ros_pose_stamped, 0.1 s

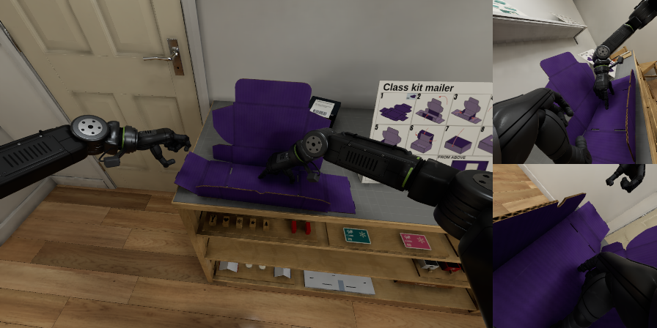R 572 -38 10, 14 -3 -99, 10 99 -2, 61, tips 14 -10 102, 13 91 103, 5 36 62, -8 33 56, -18 32 50. L 521 226 129, 8 -49 -87, -57 69 -44, 21, tips 14 -16 91, 14 -63 91, 5 -36 63, -8 -33 56, -18 -33 50. Base. Head 6 46. Camera 129 10 529, 69 7 -72, 11 -99 0
right_pose: {position: {x: 0.5723, y: -0.0377, z: 0.0105}, orientation: {x: 0.049, y: 0.996, z: -0.013, w: 0.071}}
right_gripper: {position: 0.0607}
right_thumb: {thumb_x: 0.0135, thumb_y: -0.0097, thumb_z: 0.1021}
right_index: {index_x: 0.0129, index_y: 0.0909, index_z: 0.1030}
right_middle: {middle_x: 0.0049, middle_y: 0.0363, middle_z: 0.0624}
right_ring: {ring_x: -0.0084, ring_y: 0.0334, ring_z: 0.0557}
right_little: {little_x: -0.0182, little_y: 0.0323, little_z: 0.0497}
left_pose: {position: {x: 0.5210, y: 0.2256, z: 0.1292}, orientation: {x: 0.302, y: -0.918, z: 0.254, w: 0.038}}
left_gripper: {position: 0.0213}
left_thumb: {thumb_x: 0.0139, thumb_y: -0.0158, thumb_z: 0.0906}
left_index: {index_x: 0.0136, index_y: -0.0631, index_z: 0.0912}
left_middle: {middle_x: 0.0054, middle_y: -0.0364, middle_z: 0.0626}
left_ring: {ring_x: -0.0080, ring_y: -0.0333, ring_z: 0.0559}
left_little: {little_x: -0.0178, little_y: -0.0331, little_z: 0.0502}
base: {forward: 0.0000, left: 0.0000, turn_left: 0.000}
head: {pan: 0.105, tilt: 0.803}

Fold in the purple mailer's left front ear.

right_pose: {position: {x: 0.5710, y: -0.0387, z: -0.0030}, orientation: {x: 0.046, y: 0.997, z: -0.005, w: 0.069}}
right_gripper: {position: 0.0567}
right_thumb: {thumb_x: 0.0158, thumb_y: -0.0063, thumb_z: 0.1027}
right_index: {index_x: 0.0156, index_y: 0.0924, index_z: 0.1022}
right_middle: {middle_x: 0.0049, middle_y: 0.0363, middle_z: 0.0623}
right_ring: {ring_x: -0.0084, ring_y: 0.0334, ring_z: 0.0558}
right_little: {little_x: -0.0181, little_y: 0.0323, little_z: 0.0496}
left_pose: {position: {x: 0.5079, y: 0.2257, z: 0.1259}, orientation: {x: 0.356, y: -0.897, z: 0.251, w: 0.071}}
left_gripper: {position: 0.0216}
left_thumb: {thumb_x: 0.0138, thumb_y: -0.0161, thumb_z: 0.0905}
left_index: {index_x: 0.0136, index_y: -0.0632, index_z: 0.0913}
left_middle: {middle_x: 0.0053, middle_y: -0.0360, middle_z: 0.0633}
left_little: {little_x: -0.0180, little_y: -0.0324, little_z: 0.0508}
base: {forward: -0.0002, left: 0.0001, turn_left: 0.000}
